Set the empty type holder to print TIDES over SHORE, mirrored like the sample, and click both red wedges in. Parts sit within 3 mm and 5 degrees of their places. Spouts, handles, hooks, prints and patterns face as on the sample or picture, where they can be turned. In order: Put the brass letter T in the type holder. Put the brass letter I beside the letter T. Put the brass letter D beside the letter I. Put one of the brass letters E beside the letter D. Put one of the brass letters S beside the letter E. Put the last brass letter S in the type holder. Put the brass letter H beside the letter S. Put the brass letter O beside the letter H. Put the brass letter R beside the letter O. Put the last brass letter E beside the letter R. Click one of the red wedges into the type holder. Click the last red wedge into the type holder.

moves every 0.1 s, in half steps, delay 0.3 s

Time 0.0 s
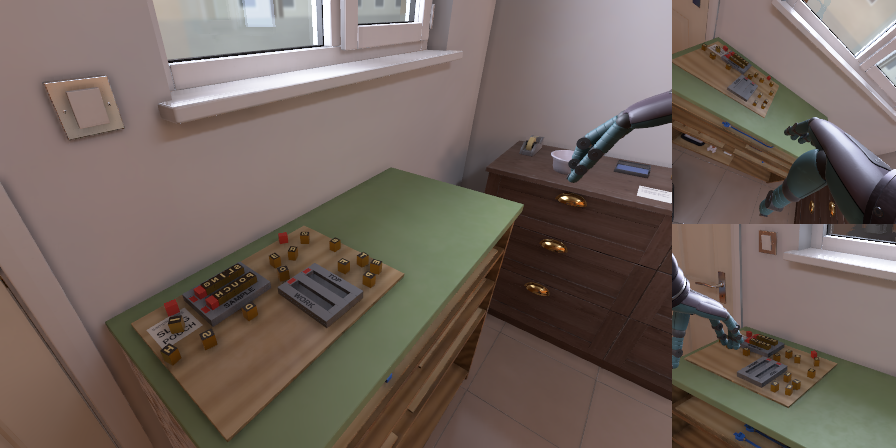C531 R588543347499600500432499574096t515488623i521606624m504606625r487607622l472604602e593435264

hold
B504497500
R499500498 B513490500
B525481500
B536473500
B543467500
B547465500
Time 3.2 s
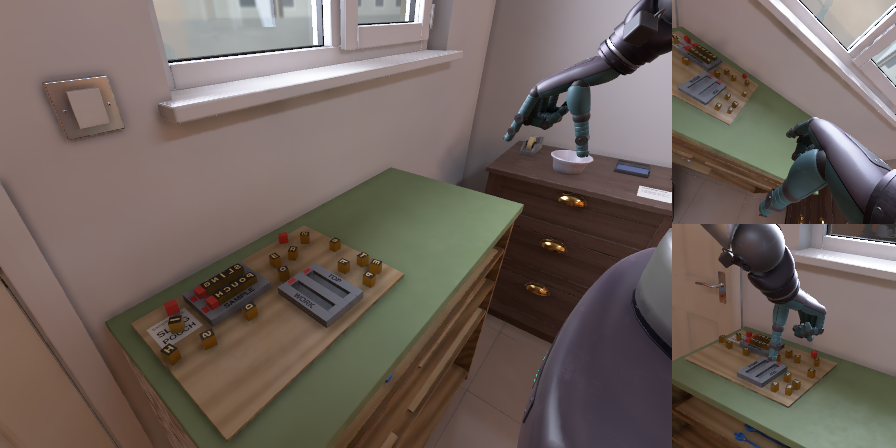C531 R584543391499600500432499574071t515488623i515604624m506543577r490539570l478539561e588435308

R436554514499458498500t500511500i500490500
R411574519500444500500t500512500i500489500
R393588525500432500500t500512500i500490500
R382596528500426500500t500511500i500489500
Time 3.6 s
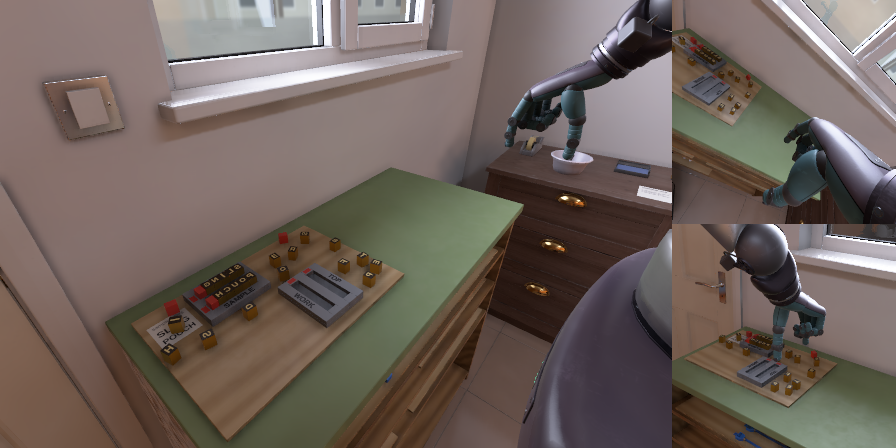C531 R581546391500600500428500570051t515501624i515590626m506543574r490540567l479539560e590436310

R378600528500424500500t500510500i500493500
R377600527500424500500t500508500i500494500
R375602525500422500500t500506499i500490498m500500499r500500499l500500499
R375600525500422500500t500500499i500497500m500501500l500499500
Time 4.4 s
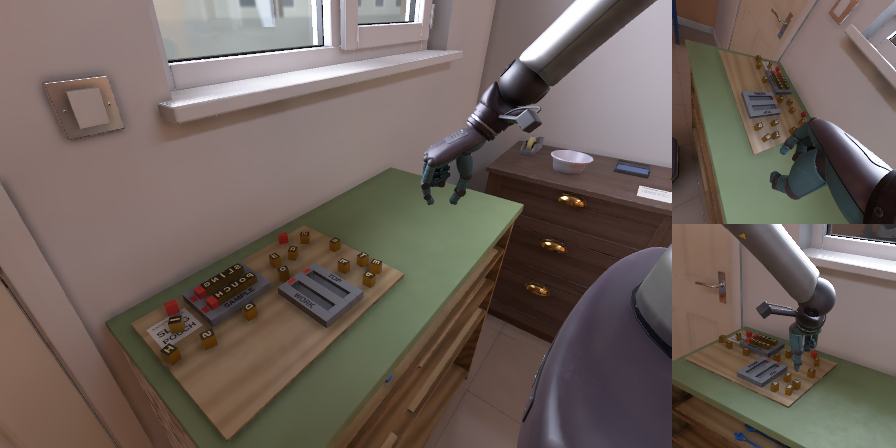C531 R545575400500600499400500498017t515523624i516567625m506543574r490540566l479539559e595460348

R396584520502434499500t499488503
R419566514502448499500
R443546509502464499500
R468526503500480500500
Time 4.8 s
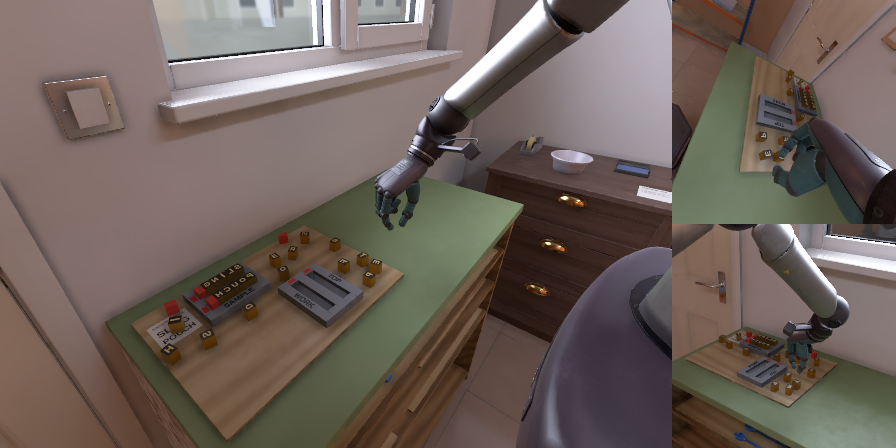C531 R523594405500600499412499452014t515527624i515567625m506543574r490540566l479539560e578484368

hold
hold
hold
hold
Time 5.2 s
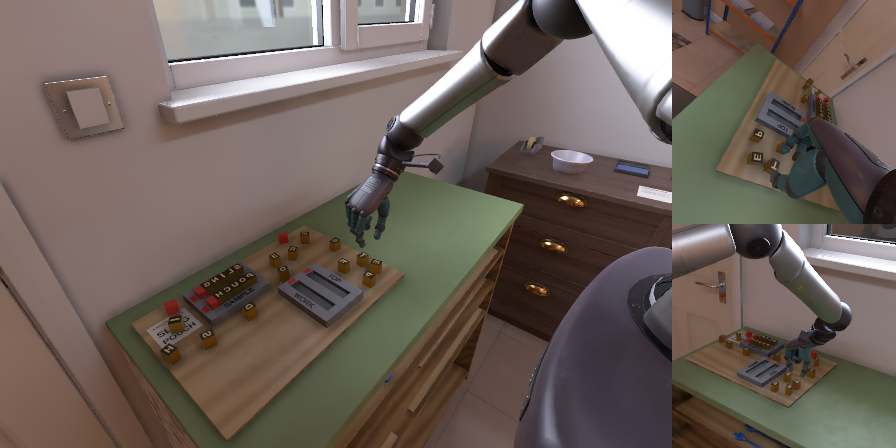C531 R514601406500600500424500435017t515524624i515569625m506543575r490540566l479539559e570492372

hold
hold
R500496497
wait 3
R496506498
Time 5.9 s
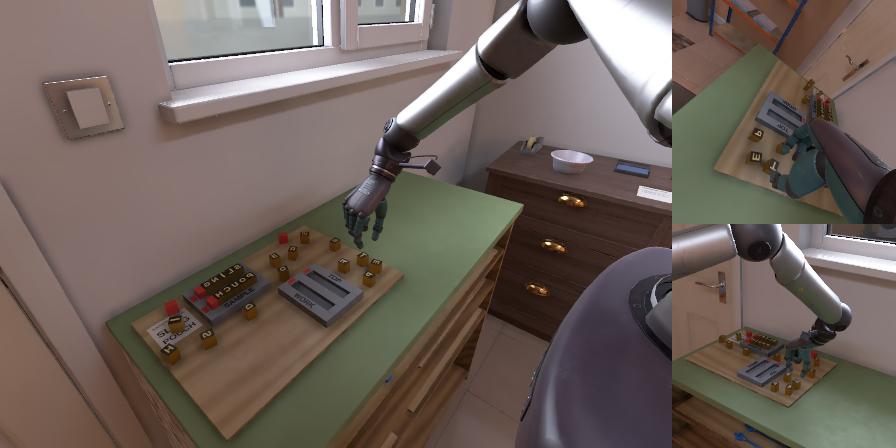C531 R514602406500600500424500435018t515524624i515569625m506543575r490540566l479539559e569493372

R494514499
R490526500
R487534502
R487538499
R490536500
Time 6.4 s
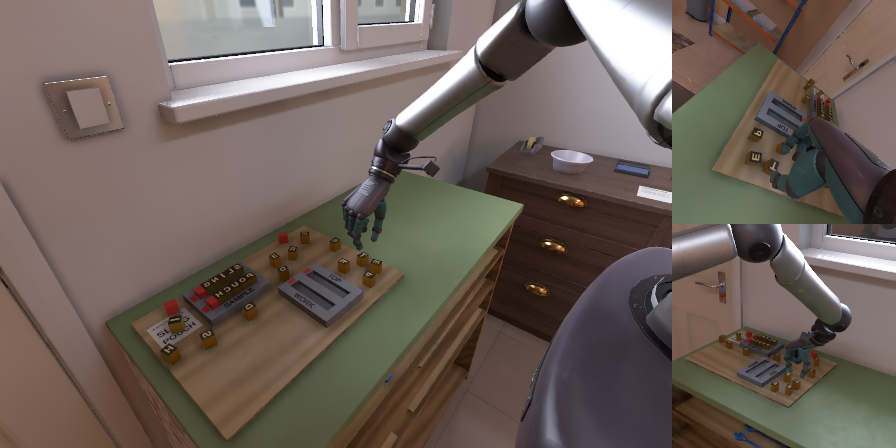C531 R513603406500600500424500435018t515524624i515569625m506543575r490540566l479539559e569494372

R496530498
R500524500t500501500
R502518499t500506499i500496499m500500499
R500514497t500503500i500498500m500500499
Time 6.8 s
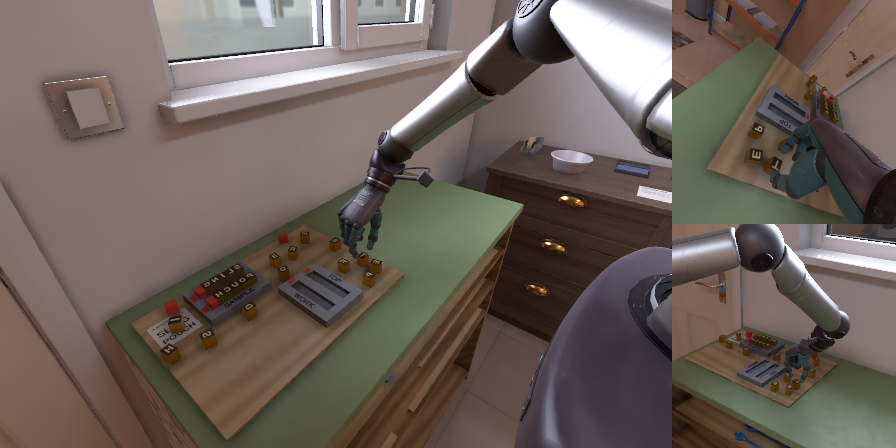C531 R511609407500600499424500435018t515524624i515569625m506543575r490540566l479539559e567499373

Rt500505499i500496499r500500499
Rt500499501i500500501m500500501r499500500
Rt500504499i500497499m500501500r500500499
Rt501510498i501492498m500500497r500500497l500500497
